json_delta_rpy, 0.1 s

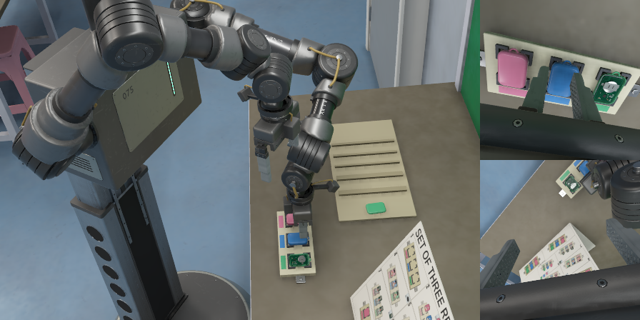R 456 7 422, 0 0 -100, 0 100 0, 110. L 428 131 50, 0 0 -100, 52 -85 0, 28. Camera 986 -834 1349, -44 59 -68, 85 52 -11

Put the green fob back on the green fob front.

{"right": {"position": {"x": 0.1, "y": 0.0, "z": 0.0}}, "left": {"position": {"x": 11.9, "y": 15.6, "z": 0.8}, "rotation": {"roll": 0.0, "pitch": 0.1, "yaw": 0.2}, "grip": 0.41}}
